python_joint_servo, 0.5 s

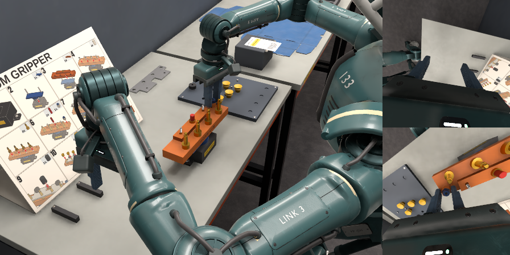R joints 93 32 -91 99 -87 90 82, 461 -107 87, 0 0 -100, 26 97 0, 24. L joints 90 67 -72 102 93 -108 -56, 435 362 171, 1 1 -100, 100 -2 1, 76. Torso joints 257. Base. Camera 75 758 699, 37 -71 -60, -89 -46 0
right.servo_j([1.623, 0.554, -1.590, 1.720, -1.527, 1.572, 1.431])
right.gripper.move(0.024)
left.servo_j([1.567, 1.171, -1.249, 1.777, 1.617, -1.882, -0.981])
left.gripper.move(0.076)
torso.move(0.257)
base.move(0.000, 0.000, 0.000)

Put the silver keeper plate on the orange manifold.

right.servo_j([1.645, 0.553, -1.573, 1.718, -1.504, 1.597, 1.436])
